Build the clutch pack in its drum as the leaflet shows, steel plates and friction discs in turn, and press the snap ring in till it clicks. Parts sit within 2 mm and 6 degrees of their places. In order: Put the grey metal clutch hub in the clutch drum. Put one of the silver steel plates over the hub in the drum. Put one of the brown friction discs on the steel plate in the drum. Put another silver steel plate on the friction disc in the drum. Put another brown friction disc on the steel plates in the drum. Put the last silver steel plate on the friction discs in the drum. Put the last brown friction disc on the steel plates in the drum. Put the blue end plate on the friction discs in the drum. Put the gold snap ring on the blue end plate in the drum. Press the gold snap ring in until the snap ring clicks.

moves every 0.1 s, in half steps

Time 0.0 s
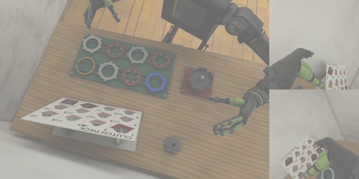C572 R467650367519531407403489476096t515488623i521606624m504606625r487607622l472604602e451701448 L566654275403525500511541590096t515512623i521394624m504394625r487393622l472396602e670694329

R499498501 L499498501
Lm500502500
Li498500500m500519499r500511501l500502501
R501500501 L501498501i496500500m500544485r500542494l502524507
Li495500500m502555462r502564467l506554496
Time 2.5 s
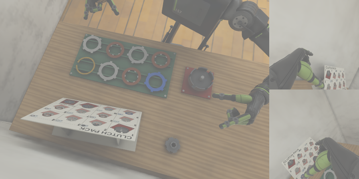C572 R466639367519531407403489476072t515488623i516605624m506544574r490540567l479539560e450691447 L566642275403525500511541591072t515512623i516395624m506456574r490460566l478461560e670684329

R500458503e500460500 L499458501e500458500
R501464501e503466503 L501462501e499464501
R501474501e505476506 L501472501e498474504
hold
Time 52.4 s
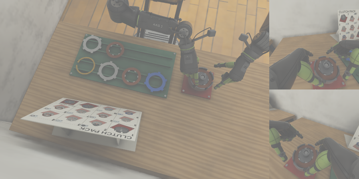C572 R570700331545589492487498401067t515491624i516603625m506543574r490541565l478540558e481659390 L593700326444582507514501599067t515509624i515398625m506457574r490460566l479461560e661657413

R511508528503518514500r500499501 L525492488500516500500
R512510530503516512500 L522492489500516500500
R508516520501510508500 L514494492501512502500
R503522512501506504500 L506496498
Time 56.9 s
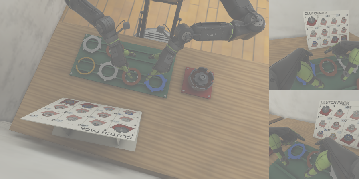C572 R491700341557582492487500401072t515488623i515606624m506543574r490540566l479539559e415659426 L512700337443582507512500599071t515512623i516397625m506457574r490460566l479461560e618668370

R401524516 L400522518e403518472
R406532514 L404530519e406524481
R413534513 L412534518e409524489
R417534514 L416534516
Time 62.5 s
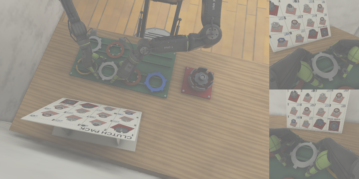C572 R450721348555582482470499405070t514489623i515605624m506543574r490540566l479539559e405664449 L472721341445582516530501595069t514511623i515399625m506457574r490460565l478461559e582678367

R496498489500474500500i501501500 L506500515502472499500t501501500i500496499
R497496486501468502500 L505500517500468500500
R500496485501466502500e511514468 L504498516499468503500e477514507
R502496488498472501500e512514470 L503498512501472502500
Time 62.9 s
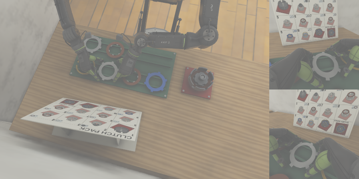C572 R449721346557582493488500401071t515488623i515605624m506543574r490540566l479539559e407665444 L472721343443582506511500599071t515512623i515396624m506457574r490460566l478461559e579682368

R503496492498480501500 L502496510500480500500
R504496499500490500500
R503498501500496500500
L503498501500500500500
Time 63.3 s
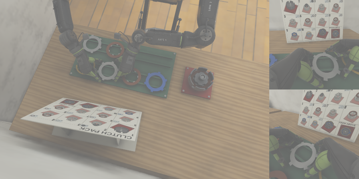C572 R449721344558582500501500400071t515488623i515605624m506543574r490540566l479539559e408667442 L472721344443582499499500600071t515512623i515396624m506457574r490460566l478461559e577682369

hold
hold
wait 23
R504498500500494500500 L500500506500494500500
R506500500500490500500 L497502510500488500500
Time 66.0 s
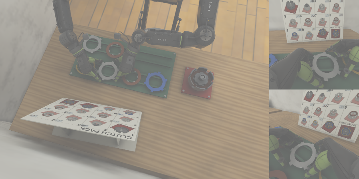C572 R449721344558582501503499400071t515488623i515605624m506543574r490540566l479539559e408667441 L472721345443582498498500600071t515512623i515396624m506457574r490460566l478461559e576683369

R508498499500490500500 L493500509500490500500
R511498500t500505501i499495501 L491500504t500493501i500505501
L494498502498498501500
R508498503t500506501i500495501 L498498501t500495501i500501500
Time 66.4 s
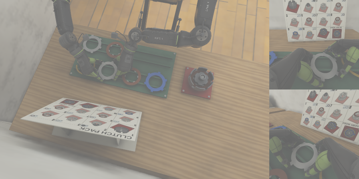C572 R451721344558582504507499400068t515490623i515602625m506543574r490540566l479539559e409668440 L470722345443582496493500600067t515510623i515399625m506457574r490460566l478461559e573684370

Rt501508502 L501498502500500500500t501491503i501502501m500500499r500499499l501500499
R505498502t501511503i501497501m500500497r500500497l500500498 Lm500500497r500500497l501500497
Rt502510503l501500497
R507498502m500500497r500500497 L500496500m500500497r500500497
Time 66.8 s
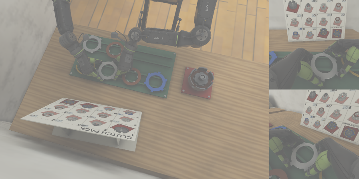C572 R451721344557582503507499400066t513491624i514601625m506544572r490540564l478539558e409668440 L470722346443582495493500600066t514509624i515399625m506456572r490460564l479461557e573684370

R510494503t503508502i501496501m500500497r500500497l501501498 L496494500i500504501m500500497r500500497l500499498
R512488502m500500497r500500497l500500498 L494488500
R512478502 L496476501t503493502m500500497r500499498l500499498
R514466503m500500497r500501498l500501498 L501462502
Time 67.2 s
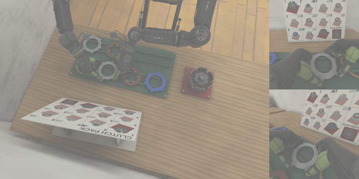C572 R451719344557582503507499400066t513491624i514602625m506544568r490540561l479539555e409667440 L470720345443582496493500600066t512508624i513398625m506456568r490460561l478460555e572683370

R527450502 L515446500
R545438499 L533436496t506493502m500499499r500499499e526468483
R559436496500498500500e502468484 L548434492e540464482
R565442496e505468479 L553440492e546472486
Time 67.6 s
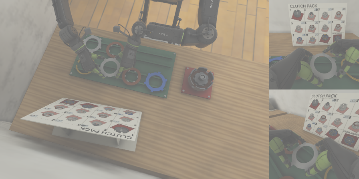C572 R458708343557582503507499400066t513491624i514601625m506544566r490541559l479541554e408662439 L476709345443582495493500600067t512509624i513398625m506456566r490459560l478460554e578677367

R557452497 L547450494e537474490
R545464499 L535462495
R527480502 L516478498
R514492503t505508502r499501499
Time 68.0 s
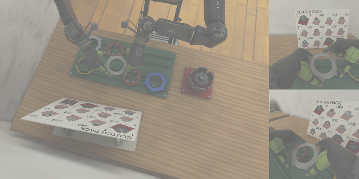C572 R465700342557582503507499400066t513491624i514602625m506544566r490541559l479541554e409658436 L484701344443582496493500600067t513509624i513398625m506455566r490459560l478460554e585673365

hold
hold
R529498502500500500500 L516494498
R549498498500502500500 L536494494498502501500
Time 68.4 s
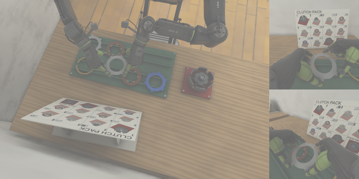C572 R466700342557582503506499400066t513491624i514602625m506544566r490542559l479541554e409657436 L485701343443582496493500600067t513509624i513398625m506455566r490459560l478460554e587673365

R571496495499504498500 L560496489500506500500
R587496496499506498500 L577496487501508502500
R597496494502508499500e525478454 L587494485499508503500e597492511
R603496494502508499500e534476444 L592496483498508501500
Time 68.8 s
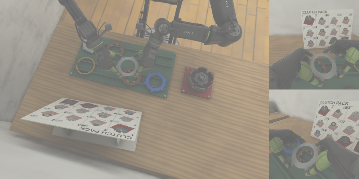C572 R482700340558582500502499400066t513491624i514602625m506544566r490542559l479541554e413655429 L500701341443582498497500600067t513509624i513398625m506455566r490459560l478460554e603673367

R605496493500508500500e536482445 L594496482500510500500
R607498494500508500500e543492440 L595496484500510500500
R607498494500508500500e550498437 L595496484500510500500
R605494493499508498500e555504437 L592492483498508501500
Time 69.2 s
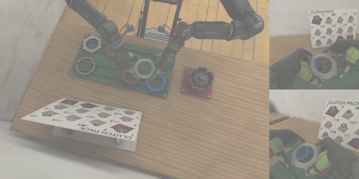C572 R502700337557582496495499400066t514491624i514602625m506544566r490542559l479541554e421652417 L521701337443582502504500600068t513509624i513398625m506455566r490459560l478460554e625670374

R603498494499508498500e558506440 L593496485500508500500
R605494493499508498500 L592494483500510500500
R605496493499508498500 L593496485498510501500
R605496493499508498500 L591494485498508501500
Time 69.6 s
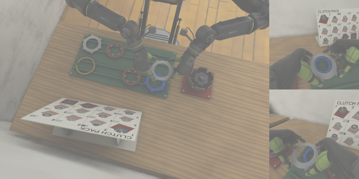C572 R523700335557582493488499401066t514491624i514601625m506544566r490542559l479541554e434654405 L541701334444582506511500599067t513509624i513398625m506455566r490459560l478460554e642666386

R605496493499508498500e584508445 L591494485500508500500
R603494494499508498500e586500451 L590494483500510500500
R603496494499508498500 L590494484499510503500
R603496494499508498500 L588496484498510501500
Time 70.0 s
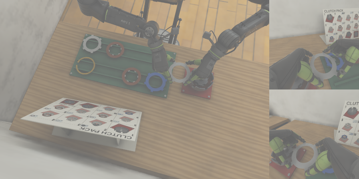C572 R544700332557582489482499402066t514491624i514601625m506544566r490542559l479541554e451655396 L562701330444582510517500598068t513509624i513398625m506455566r490459560l478460554e653662398

R603496494499508498500 L588496484500508500500
R600494492499506498500 L588494484500508500500
R597496494499506498500e600522482 L583494486498508501500
R587500496499506498500e593526489 L571500489498508501500
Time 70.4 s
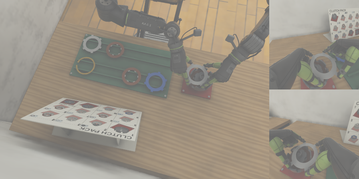C572 R564700330556582486476500403066t514491624i514602625m506544566r490542559l479541554e471658391 L582700327445583513523500597068t513509624i513398625m506455566r490459560l478460554e658659406

R558512499499504498500e567522495 L545512493
R531520503e534514499 L516520498
R512514504499500498500e515508500 L499514503500502500500
Re509504501
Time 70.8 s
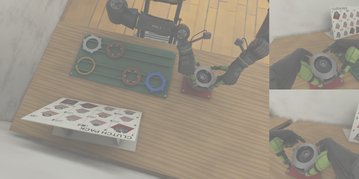C572 R571703329556582485474500403066t514491624i514602625m506544566r490542559l479541554e479661390 L589704326445582515526500597068t513509624i513398625m506455566r490459560l478460554e659660408

hold
hold
R504504505 L493502503498500501500
R502508506499498496500 L489506504497500499500
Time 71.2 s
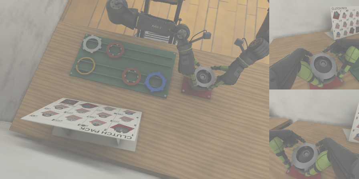C572 R571703329556581484474500403066t514491624i514602625m506544566r490542559l479541554e479661390 L589704326445583515526500597068t513509624i513398625m506455566r490459560l478460554e659660408

R500512506 L487510505
R500512506499498496500 L489510504
R504512505 L491510504497500499500
R506510504 L493510503497498499500
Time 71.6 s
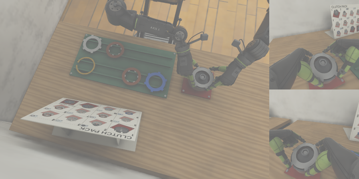C572 R570707329557580484474499403066t514491624i514602625m506544566r490542559l479541554e478664391 L588707326447583514526501597068t513509624i513398625m506455566r490459560l478460554e659660408

R505506502499496498500 L493508505500496500500
R505502502499492498500 L491502506501494502500
R504502505500498500500 L493500503500498500500
R506502509500506500500 L492500501500506500500
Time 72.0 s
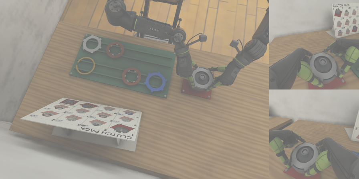C572 R570708329557580485476499403066t514491624i514602625m506544566r490542559l479541554e477665391 L588709326447584512523501597068t513509624i513397624m506455566r490459560l478460554e659660408

R507502508499508498500 L494500500500510500500i501507502
R507502508499506498500t502507502i501495502 L492500501499508503500
R506502504500500500500 L492500501499502503500
R505504502500494500500e505514502 L493504505500496500500
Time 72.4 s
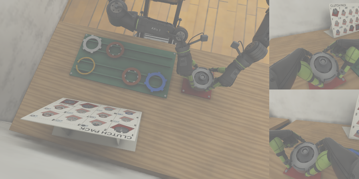C572 R570709330557580482472499404067t513491624i514603625m506544566r490542559l479541554e479666391 L588710326446583515528501596068t514510624i513398625m506455566r490459560l478460554e658661407

R503508503499494498500e503522503 L493510505
R503510503499496498500t503505502i501495502e504526505 L493514505500498500500t503494501i501504501
R500506504t501501501i500498501 L497508503t501498501i500501501
R496502506t500499500i500501500 L503500503t500501500i500499500
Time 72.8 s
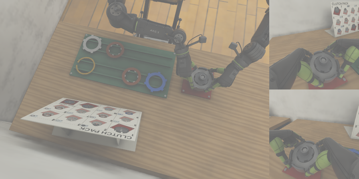C572 R570711330557580484474499403067t513491624i513603624m506544566r490542559l479541554e478670392 L588712326447583513526501597068t514510623i513398624m506455566r490459560l478460554e659661408

R491498506t500497499i501502499 L507498502t500503499i500498499
R489492504 L509492501t500504499i500497499
R489470504t500497499i500502499 L509470501t501503499i501496499m500500502r500500502l500500501
R489448504 L507448502t501500500m500501505l500500502
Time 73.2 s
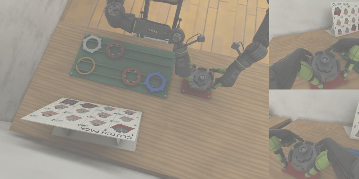C572 R569709330558580484475499403069t513488623i514602625m506544566r490542559l479541554e476669392 L590710326446583514526501597074t514514622i513394623m506455567r490459560l478460554e659660408

R491440504t500499500m500500502r500499501l500500501 L505442502i502500500m500501505
R495448504t501499500i501504499m500500505r500499504l500498503e502470495 L501448502m500501505r500500502l500500502
R499468503m500500506r500499505l500499504e505476496 L499468503i501500500m500500503r500500502
Rt501500500m500500505l501499504 Lm500500502r500500502l500500502
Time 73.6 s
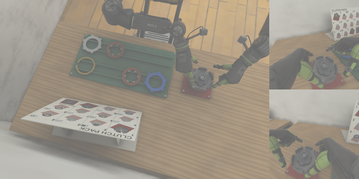C572 R568699330557580484475498403071t514487623i515604624m506543570r490541562l478539556e474664391 L591700326447583513526501597071t515513623i515397625m506457573r490459563l478460557e659658409

Rt501500500m500500503r500500502 Lr500500502
Rm500500502r500500502 Lm500500501r500500502
Rt501500500r500500502l500500501 Ll501500501
Lr500501501
R497498503 L497496503r500501501
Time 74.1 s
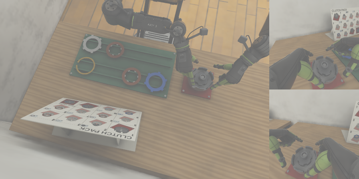C572 R568699330558580484475499403072t515488623i515605624m506543574r490540566l478539559e474663391 L591700326446583514526501597071t515513623i515397625m506457574r490459565l479460559e659659409

R495498504 L495496504l500501501
hold
L496498501
hold
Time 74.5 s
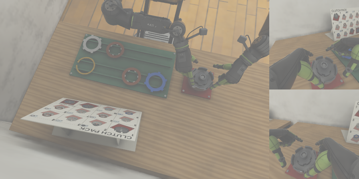C572 R567699330558580484475499403072t515487623i515605624m506543574r490541566l478539559e474664391 L590700326446583514526501597071t515513623i515397625m506457574r490460566l478461559e659659409

hold
hold
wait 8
R472496505501498502500t500502501i500499501 L471496507500498500500t500498501i500499500
R444496505501496502500 L442496510500494500500
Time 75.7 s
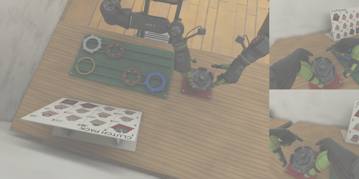C572 R566699331557581484475499403071t515488623i515605624m506543574r490541566l478539559e472663391 L589700326446583513525501597071t515512623i515396624m506457574r490460566l478461559e659659408

R414496506501494502500 L411494514499492498500
R400498509501492504500e412494522 L394494516499492498500e476506456
R397498511501490504500e410488527 L388494516499492498500
R397496511501490504500e412486533 L390494516499492498500
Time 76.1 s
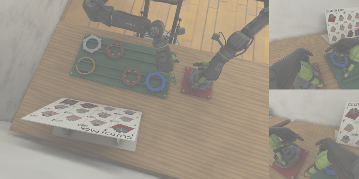C572 R543699332556582488482499402069t515490624i515604624m506543574r490541566l478539559e454663395 L565700328447584510519501598069t515511624i515396624m506457574r490460566l478461559e654660400

R397496511501490504500e416488538 L391496518500490500500
R397498511501490504500e422488542 L391494518500490500500
R397498511501492504500 L389494518500490500500
R396498509501492504500 L388496516499490498500
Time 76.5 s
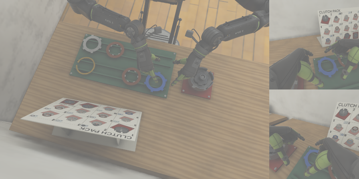C572 R524699334554584492487499401069t515490624i515604624m506543574r490541566l478539559e436660404 L544699331447584506513500599070t515511624i515396624m506457574r490460566l478461559e642664386

R396508509501492504500 L390508516499492498500
R399518510501494502500 L394516514500494500500e409520444
R405530510501496502500 L398530515e411524454
R411540509 L405538514498498501500e412530464
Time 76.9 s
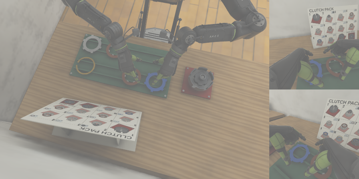C572 R499704336553585495492499400069t515490624i515604624m506543574r490541566l478539559e423661416 L518704333447585504508500600070t515511624i515396624m506457574r490460566l478461559e624669373

R416546510 L411546514e416536473
R422544509 L418542511e421532480
R438536507 L435538511
R455526505 L454526508
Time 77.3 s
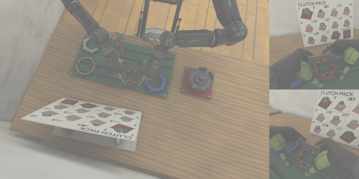C572 R484713337553585495492499400069t515490624i515604624m506543574r490541566l478539559e416664425 L502713335447585504508501600070t515511624i515396624m506457574r490460566l478461559e608676368

R477512503 L476512505
hold
L503498501
hold
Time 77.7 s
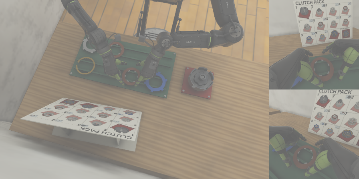C572 R482714337553585495492499400069t515490624i515604624m506543574r490541566l478539559e415665426 L500714335447585503508501600070t515511624i515396624m506457574r490460566l478461559e604677368

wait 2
R503498501 L504498500
R504498500
hold
L503498501
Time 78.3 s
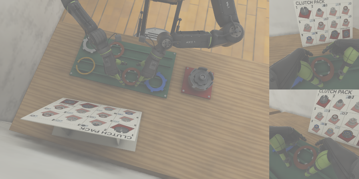C572 R482714337553585495492499400069t515490624i515604624m506543574r490541566l478539559e415665426 L501714335447585503508501600070t515511624i515396624m506457574r490460566l478461559e605677368

hold
hold
R503514503497500499500 L508518503
R503528501 L512534504
R505530502 L504534505
